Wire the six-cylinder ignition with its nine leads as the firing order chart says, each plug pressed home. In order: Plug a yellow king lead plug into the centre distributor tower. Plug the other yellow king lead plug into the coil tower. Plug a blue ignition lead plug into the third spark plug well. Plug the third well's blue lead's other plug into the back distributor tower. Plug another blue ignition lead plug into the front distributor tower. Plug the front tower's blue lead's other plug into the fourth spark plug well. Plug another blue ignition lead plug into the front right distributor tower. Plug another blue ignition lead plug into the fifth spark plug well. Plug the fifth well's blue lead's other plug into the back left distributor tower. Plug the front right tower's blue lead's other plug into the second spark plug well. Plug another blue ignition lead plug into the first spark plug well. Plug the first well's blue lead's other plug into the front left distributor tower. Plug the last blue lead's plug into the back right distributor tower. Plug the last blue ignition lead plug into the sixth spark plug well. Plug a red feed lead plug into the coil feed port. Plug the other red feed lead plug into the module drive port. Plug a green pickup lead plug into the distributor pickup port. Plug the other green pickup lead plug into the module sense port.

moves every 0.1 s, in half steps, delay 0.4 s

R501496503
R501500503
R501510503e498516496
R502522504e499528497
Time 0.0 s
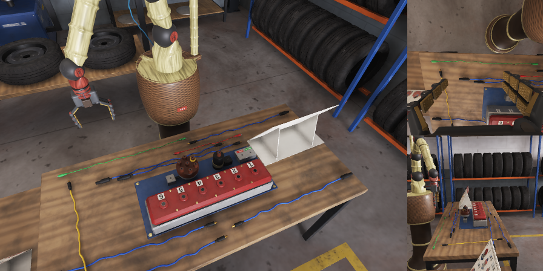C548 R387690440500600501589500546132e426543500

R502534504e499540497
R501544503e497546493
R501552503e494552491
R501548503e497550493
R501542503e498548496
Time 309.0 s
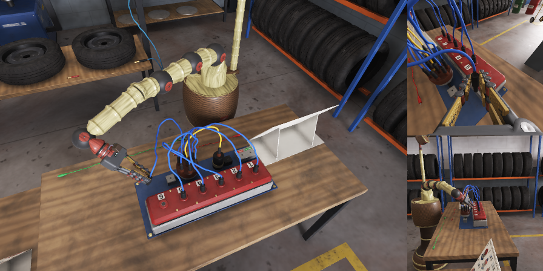C548 R451707378578558478472500404020e458659479

R528528482497508493500
R514514497
R507502504
hold
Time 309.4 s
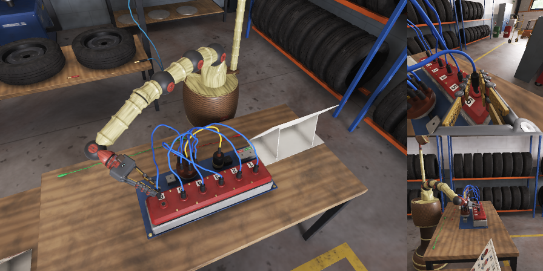C548 R461710365584536460457500410020e460660479

hold
hold
hold
hold
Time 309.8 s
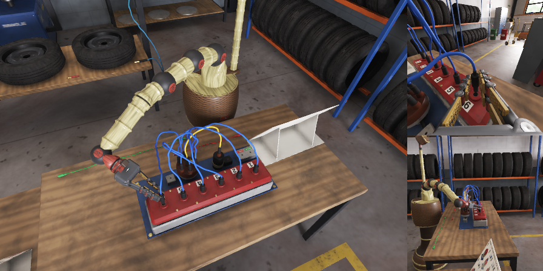C548 R464713364584535458455500411020e462660478

R503494507
hold
hold
hold
hold
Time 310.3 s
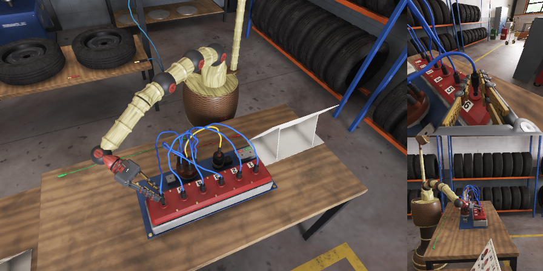C548 R464714363584535458455500411020e462660478

R503500507
R503504507
R503508507
R503508507
R503508507
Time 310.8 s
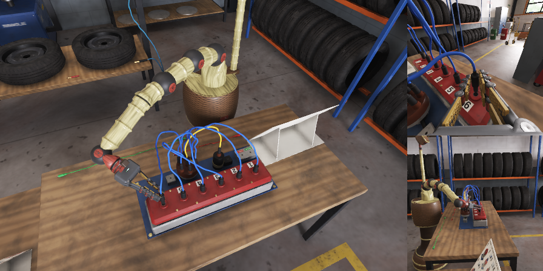C548 R464713364584535458455500411020e462660478

R501506506
R502506504
R502506504
R504506505
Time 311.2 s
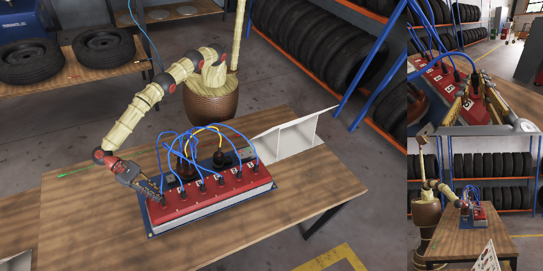C548 R464716364584535458455500411020e462661478

R503506507
R504510505
R504508505
R504506505
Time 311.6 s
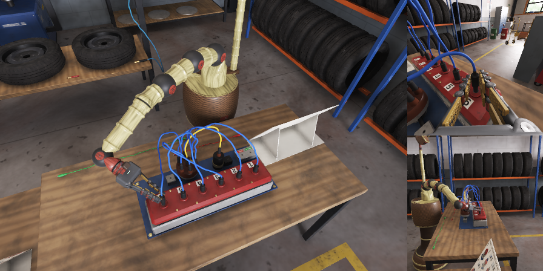C548 R464718364584535458455500411020e462663478

R504510505
R504512505
R504512505
R504510505
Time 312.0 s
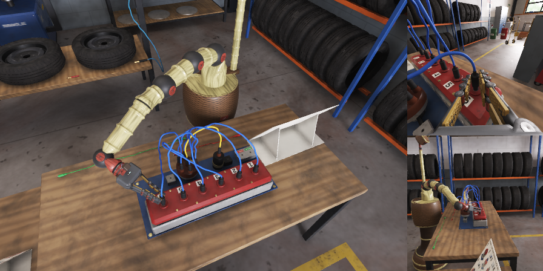C548 R464720364584535458455500411020e461664478

R504514505
R504518505
R505520503
R505524503
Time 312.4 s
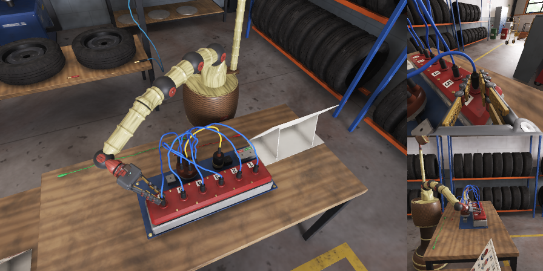C548 R464722364584535458455500411020e461666477

R505524503
R505522503
R505520503
R505524503
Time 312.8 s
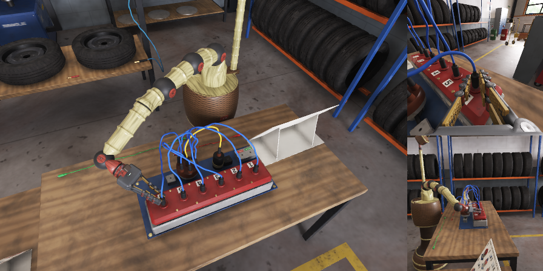C548 R464723364584534458455500411020e461669477

R505530503
R505534503
R505538503
R503498502502500501500
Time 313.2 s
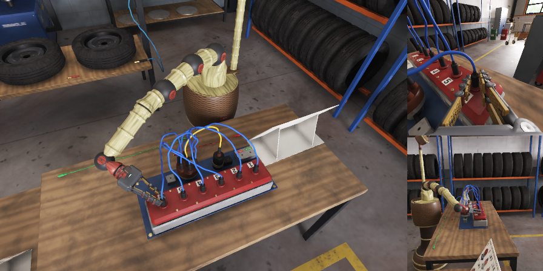C548 R464725364584534458455500411020e461671477

hold
hold
hold
hold
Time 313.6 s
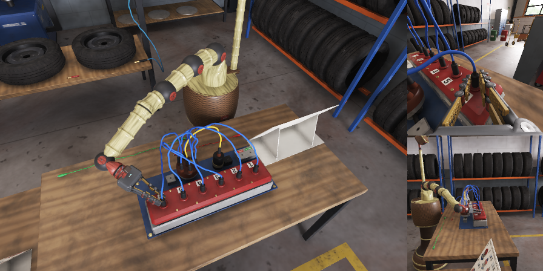C548 R464725364584533457455499411020e461674477

hold
R506494506501502503500
R506492506
R506490506501500503500
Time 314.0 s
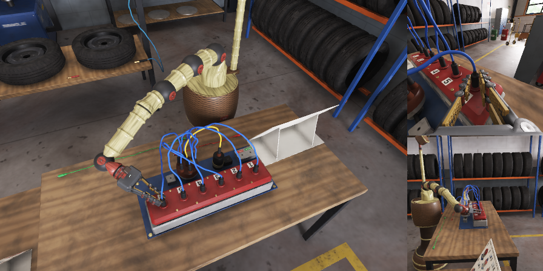C548 R464725364585533458456500410020e461672477

hold
hold
hold
R504490505
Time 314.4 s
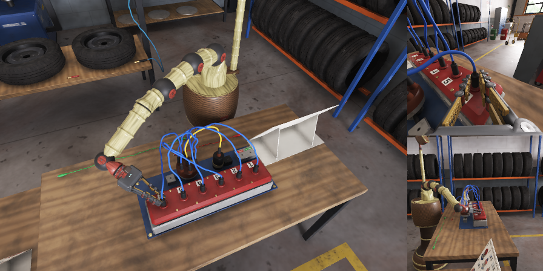C548 R464725364584534457455500411020e461668477

R504488505
hold
hold
hold
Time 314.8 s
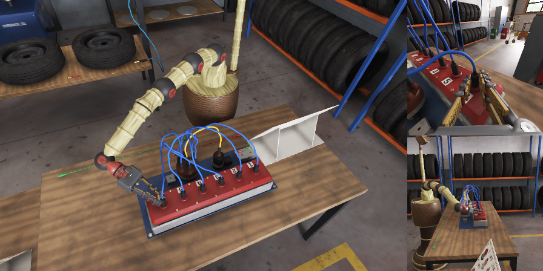C548 R464725364584535458455500411020e461667477

R503500507
R503508507
R503510507
R504510505500500500510
R504506505502500501508
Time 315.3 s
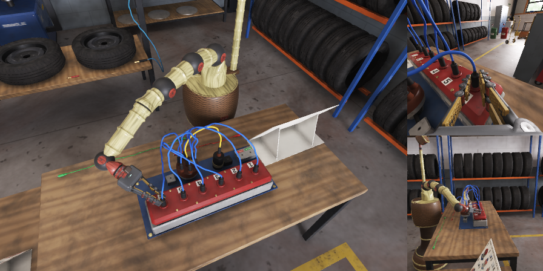C548 R464725364584535458455500411020e461667477

R504500505
hold
R504494505
hold
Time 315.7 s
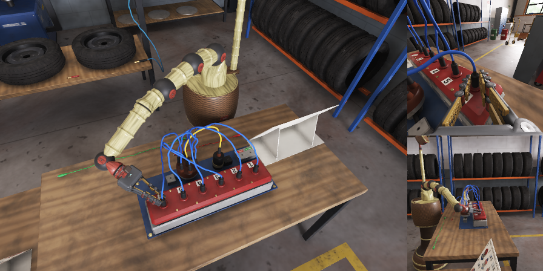C548 R464725364584534458455499411020e461669477

hold
hold
hold
R480492516
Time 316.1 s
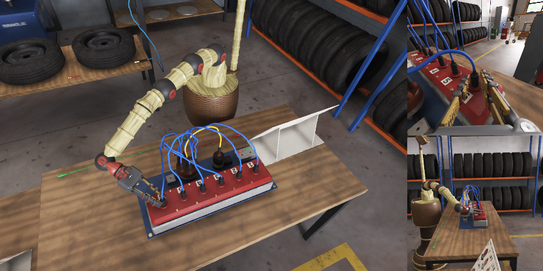C548 R464725364584535458455500411028e461668477

R456486531
R428482549502498504500
R419482559505494508500
R420488567506490516500
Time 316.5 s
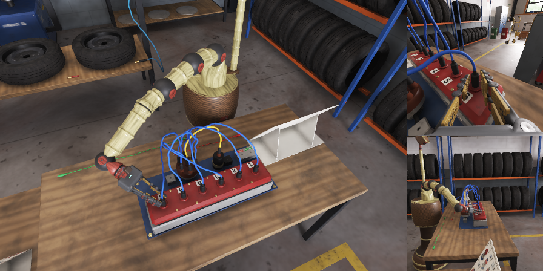C548 R464725364584535458455500411028e461668477

R436494573509486523500
R464496574510484525500
R486500572510484525500
R499498575508484524500
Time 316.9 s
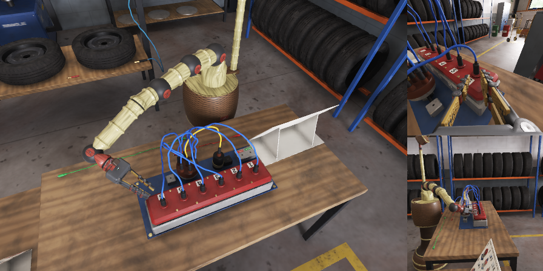C548 R448723373583539461458500409028e455671481

R499500585509482527500
R497502596511480531500
R498502602509478534500
R500502603508476536500
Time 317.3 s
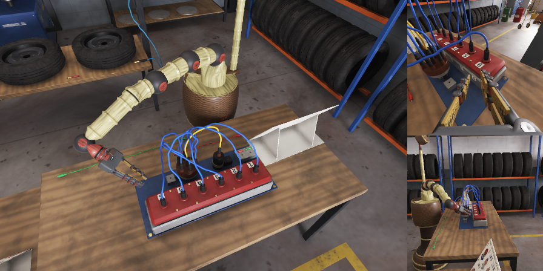C548 R441723386579555472467500406028e451663485

R502502604508476536500
R503502605506478535500
R503502605506478535500
R503502605504478534500
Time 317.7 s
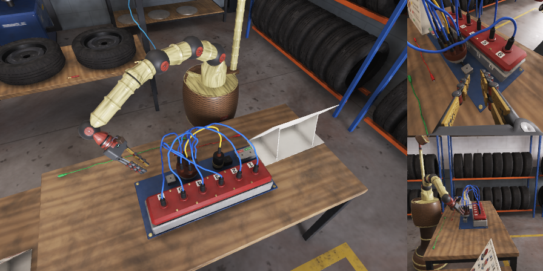C548 R440724406569571485480499402028e455640491

R503502605503476535500
R505502603502478534500
R504500593502480530500
R503500580501482524500
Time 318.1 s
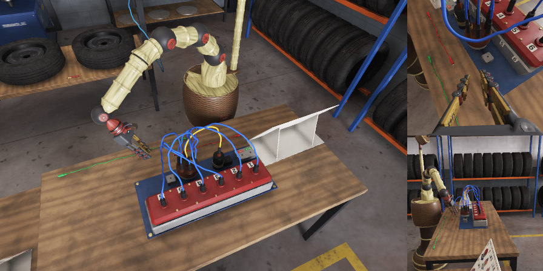C548 R440726426551586496494499400028e463619500

R501500560500486519500
R502500542500490514500
R505498522
hold
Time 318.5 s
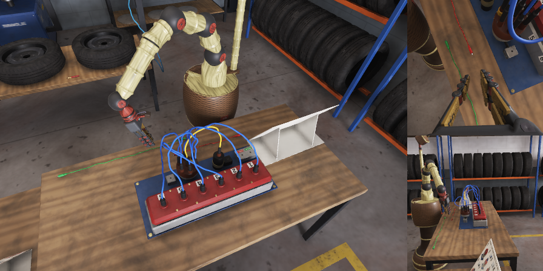C548 R440726446531595502508499400028e473603511

hold
hold
hold
hold
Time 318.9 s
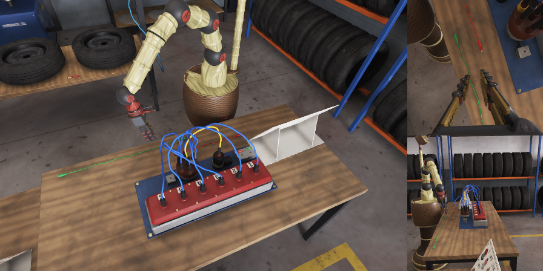C548 R440727453523597503514500401028e478597516

B500506500
B501518500
B501530500
B501531500
R504494505 B501521500
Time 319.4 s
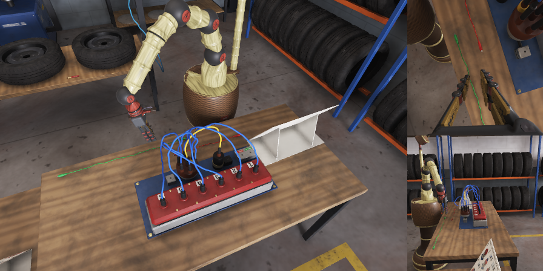C548 R441727453523597504514500401028e478597516

hold
hold
hold
hold
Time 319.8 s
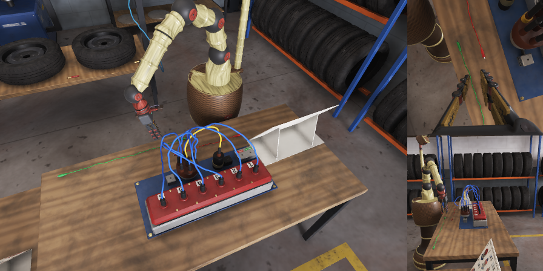C548 R450726458523597504514500401028e488596521

hold
hold
hold
hold
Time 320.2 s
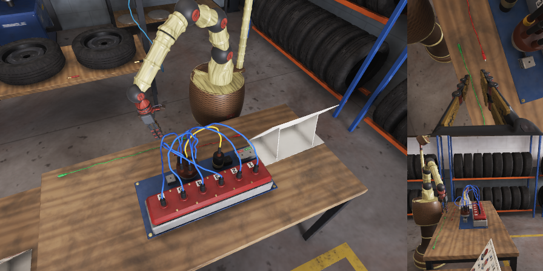C548 R450728458524597504514501401028e488598521

R517504511499500502500
R541510522499498504500
R559514534497492512500
R566516538496488521500
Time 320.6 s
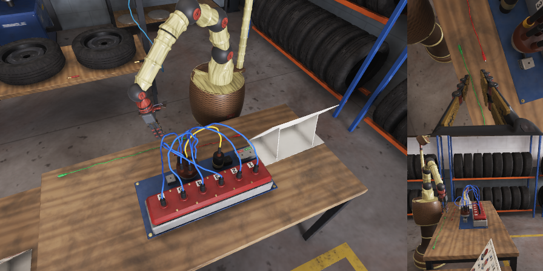C548 R451727458523597504514500401028e489597521

R569518537495484526500
R568520528494482527500
R558524502493480526500
R546530477492480523500
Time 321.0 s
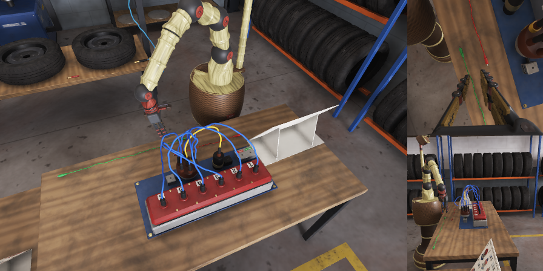C548 R458729462520598503516500401028e494594524

R525538450495484516500
R509544434496490509500
R500554445
R499558468499498502500
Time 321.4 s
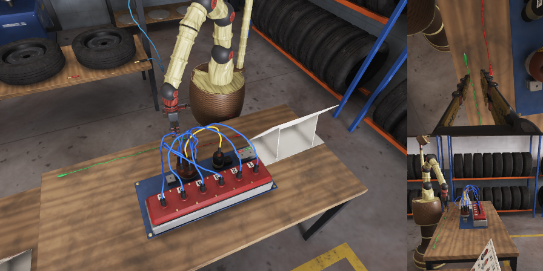C548 R471734466500600500528500404028e507589529

R499550490
R501534498
R501516503
hold
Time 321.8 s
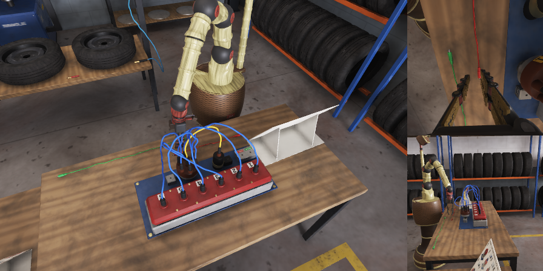C548 R474744455492600498536501407028e508595519

hold
hold
hold
hold
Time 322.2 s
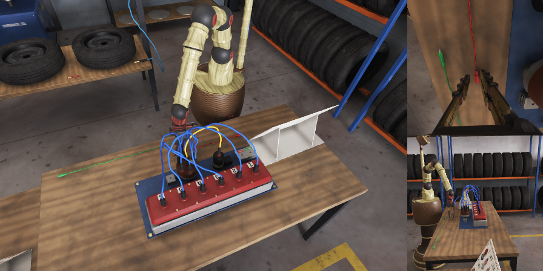C548 R474753453492600498537501407028e506601514

R499496502
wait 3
R502500501498498499500
R502504501
R502508501499498497500
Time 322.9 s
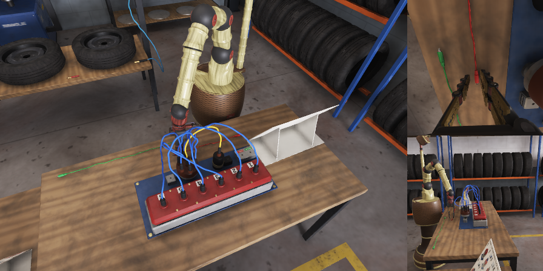C548 R474753453492600497537501407028e506601514

R501508498501498498500
R501508498501498498500
R503508499499496497500
R502508501
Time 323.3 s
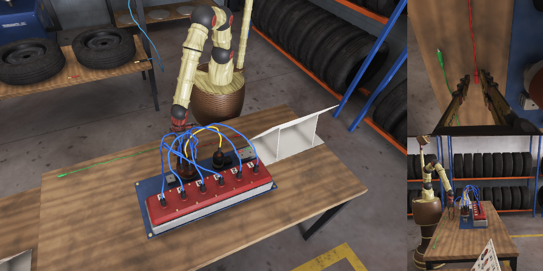C548 R474754453492600497537500407028e506601514

R499506502499498497500
R496506502501500498500
R494508501
R496508499
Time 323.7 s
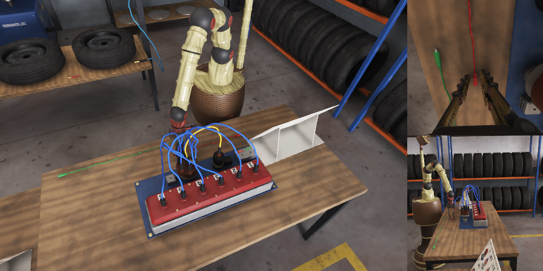C548 R474756452494600497539499408028e505603512

R496506499
R501496503
hold
hold
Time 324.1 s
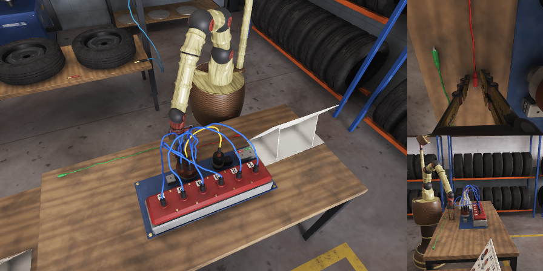C548 R473758452495600498540500408028e503605511

hold
hold
hold
hold
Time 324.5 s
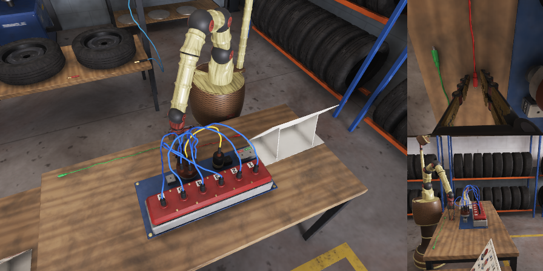C548 R473758452496600498540500408028e503605511

R501496503500500500472
hold
hold
hold
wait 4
